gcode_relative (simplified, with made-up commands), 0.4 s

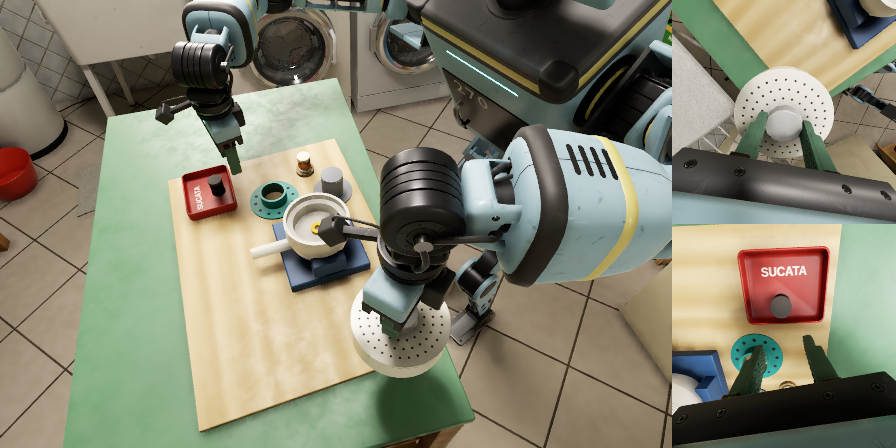R 594 -220 939, 1 0 -100, -9 -100 0, 47. L 569 265 1046, 0 0 -100, -93 -36 0, 42. Base. Camera 752 424 1536, -32 -52 -80, -83 56 -4

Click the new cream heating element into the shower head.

T1 G91 G1 X-91.0 Y20.6 Z-0.1
T2 G91 G1 X0.0 Y0.0 Z0.0 A0.0 B0.0 C0.0 S31.7
